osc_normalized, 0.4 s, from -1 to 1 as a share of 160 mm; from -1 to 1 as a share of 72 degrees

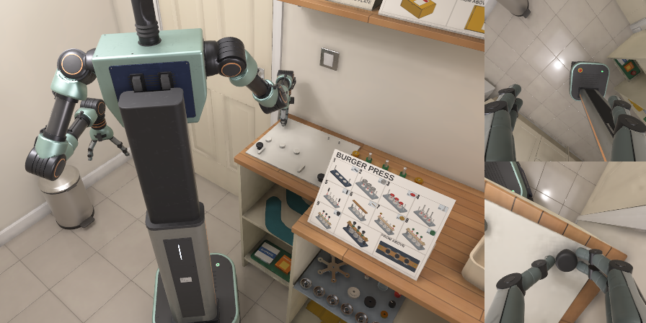R 486 -501 35, 0 0 -100, 97 -23 0, 31, tips 0 -24 146, 12 24 146, -12 24 147. L 215 282 127, 0 0 -100, 0 -100 0, 126, tips 0 75 145, 12 -74 147, -12 -74 147. Base. Camera -1110 -190 1203, 75 -5 -66, -9 -100 -3

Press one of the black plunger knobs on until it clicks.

[0.000, 0.000, 0.000, 0.000, 0.000, 0.000, 0.82, 0.000, -0.001, -0.005, 0.000, -0.033, 0.000, 0.000, 0.001, 0.001, -0.002, 0.000, 0.000, 0.000, 0.000, 0.000, -1.00, 0.000, 0.000, 0.000, 0.000, 0.000, 0.000, 0.000, 0.000, 0.000, 0.000, 0.000, 0.000]
